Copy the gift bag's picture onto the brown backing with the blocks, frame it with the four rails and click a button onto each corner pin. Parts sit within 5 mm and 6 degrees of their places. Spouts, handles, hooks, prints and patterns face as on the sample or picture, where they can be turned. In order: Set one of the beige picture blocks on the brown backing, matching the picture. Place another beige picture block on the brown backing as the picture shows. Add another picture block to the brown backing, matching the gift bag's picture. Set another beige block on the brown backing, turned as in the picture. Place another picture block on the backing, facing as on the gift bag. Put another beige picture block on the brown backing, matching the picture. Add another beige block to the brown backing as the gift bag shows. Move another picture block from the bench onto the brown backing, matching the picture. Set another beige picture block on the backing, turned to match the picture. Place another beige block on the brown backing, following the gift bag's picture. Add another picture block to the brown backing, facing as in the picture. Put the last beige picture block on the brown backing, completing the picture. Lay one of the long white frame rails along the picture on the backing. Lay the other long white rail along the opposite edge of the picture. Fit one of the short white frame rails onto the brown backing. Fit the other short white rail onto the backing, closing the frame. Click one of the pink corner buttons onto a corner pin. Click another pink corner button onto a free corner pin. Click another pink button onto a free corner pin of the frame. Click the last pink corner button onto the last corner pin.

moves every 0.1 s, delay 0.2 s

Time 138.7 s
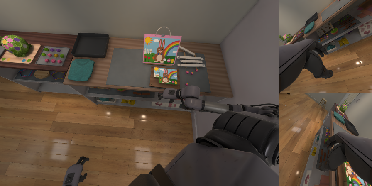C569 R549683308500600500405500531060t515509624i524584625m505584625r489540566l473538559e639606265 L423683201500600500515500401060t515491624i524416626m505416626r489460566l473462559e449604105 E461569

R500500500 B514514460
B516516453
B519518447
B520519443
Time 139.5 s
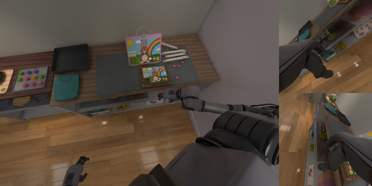C569 R549683308500600500405500531060t515509624i524584625m505584625r489540566l473538559e639606265 L423683201500600500515500401060t515491624i524416626m505416626r489460566l473462559e449604105 E461569

B528526422
B529526420
B529527418
B530528415
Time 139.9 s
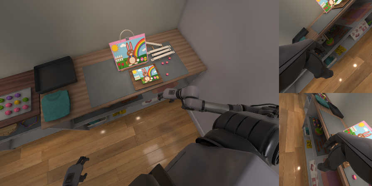C569 R549683308500600500405500531060t515509624i524584625m505584625r489540566l473538559e639606265 L423683201500600500515500401060t515491624i524416626m505416626r489460566l473462559e449604105 E461569

B531528412
B532528411
B533529411
B532529412
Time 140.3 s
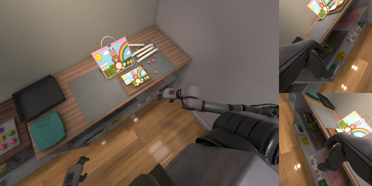C569 R549683308500600500405500531060t515509624i524584625m505584625r489540566l473538559e639606265 L423683201500600499515499401060t515491624i524416626m505416626r489460566l473462559e449604105 E461569

B532529412
B532528412
B531528414
B530528416
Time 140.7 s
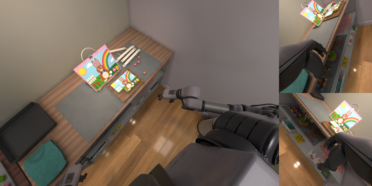C569 R549683308500600500405500531060t515509624i524584625m505584625r489540566l473538559e639606265 L423683201500600500515499401060t515491624i524416626m505416626r489460566l473462559e449604105 E461569

B529527418
B529526420
B528525422
B526524427
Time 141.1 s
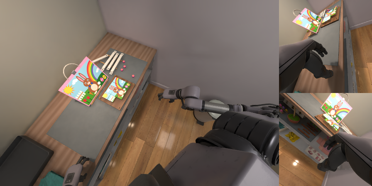C569 R549683308500600500405500531060t515509624i524584625m505584625r489540566l473538559e639606265 L423683201500600499515499401060t515491624i524416626m505416626r489460566l473462559e449604105 E461569

B525524428
B523522434
B523521437
B521519443
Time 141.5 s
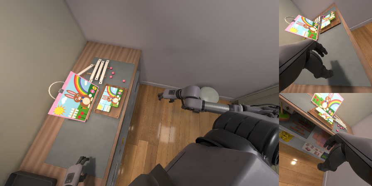C569 R549683308500600500405500531060t515509624i524584625m505584625r489540566l473538559e639606265 L423683201500600500515500401060t515491624i524416626m505416626r489460566l473462559e449604105 E461569

B518518447
B516516452
B515514457
B513512464
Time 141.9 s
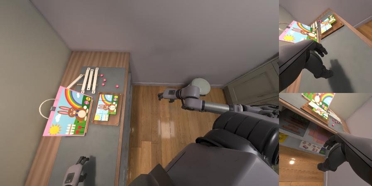C569 R549683308500600500405500531060t515509624i524584625m505584625r489540566l473538559e639606265 L423683201500600500515500401060t515491624i524416626m505416626r489460566l473462559e449604105 E461569

B510511470
B508509475
B506507481
B504504488
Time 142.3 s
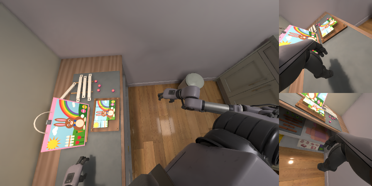C569 R549683308500600500405500531060t515509624i524584625m505584625r489540566l473538559e639606265 L423683201500600500515500401060t515491624i524416626m505416626r489460566l473462559e449604105 E461569

B502502494
hold
hold
hold
